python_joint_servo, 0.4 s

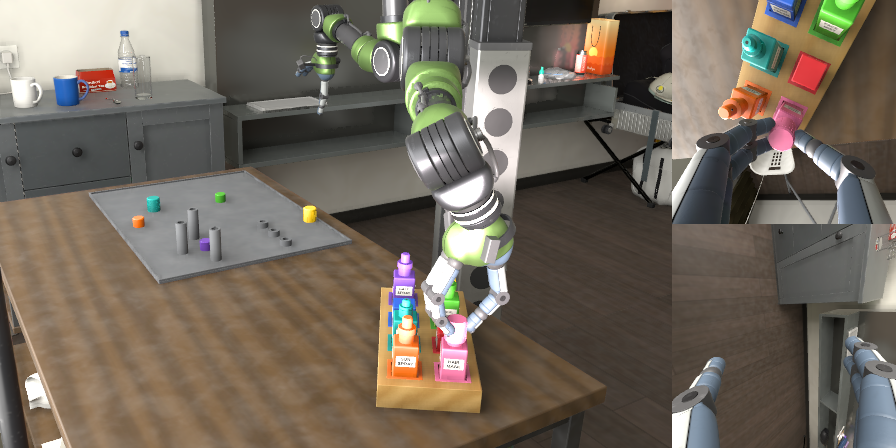R joints 66 -17 125 0 -109 0, 224 -539 156, 26 -58 -77, 31 -71 63, 126, tips 0 -75 146, 12 74 147, -12 74 147. L joints 79 38 49 -30 -96 -74, 157 807 113, 15 1 -99, -98 -10 -15, 17, tips 0 17 144, 12 -17 146, -12 -17 146. Torso joints 711. Base. Camera 430 1627 574, -12 -92 -36, -99 12 2
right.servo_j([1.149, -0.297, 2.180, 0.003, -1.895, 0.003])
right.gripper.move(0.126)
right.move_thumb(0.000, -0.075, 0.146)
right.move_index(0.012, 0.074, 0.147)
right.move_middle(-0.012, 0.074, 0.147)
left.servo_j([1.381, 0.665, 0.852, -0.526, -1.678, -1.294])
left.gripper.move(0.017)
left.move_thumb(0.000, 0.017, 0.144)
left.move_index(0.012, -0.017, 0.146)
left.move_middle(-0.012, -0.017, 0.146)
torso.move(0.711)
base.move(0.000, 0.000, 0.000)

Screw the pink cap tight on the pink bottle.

left.servo_j([1.394, 0.530, 1.079, -0.424, -1.247, -2.229])
left.gripper.move(0.002)
left.move_thumb(0.000, -0.001, 0.136)
left.move_index(0.012, -0.002, 0.140)
left.move_middle(-0.012, -0.001, 0.140)
